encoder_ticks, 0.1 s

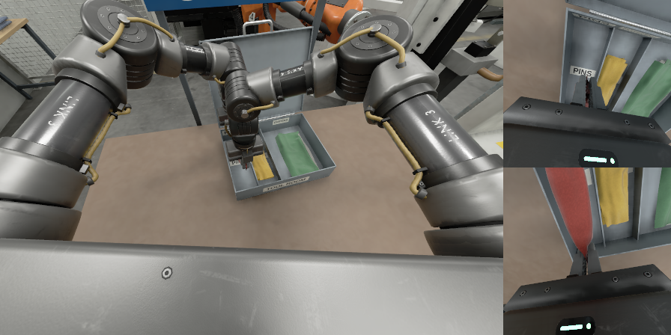R joints 98 -7 -110 92 -69 7 -9, 458 33 970, -1 1 -100, 30 -95 -1, 5. L joints 101 1 -126 69 -60 22 -2, 612 82 970, 0 1 -100, 30 -95 -1, 7. Torso joints 812. Base. Head 2 58. Camera 125 -3 1493, 53 2 -85, 4 -100 0
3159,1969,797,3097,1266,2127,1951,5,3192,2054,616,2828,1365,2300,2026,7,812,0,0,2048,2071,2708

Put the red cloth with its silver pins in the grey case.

3159,1968,797,3096,1266,2127,1952,2,3191,2054,614,2825,1366,2301,2022,5,813,0,0,2048,2073,2709
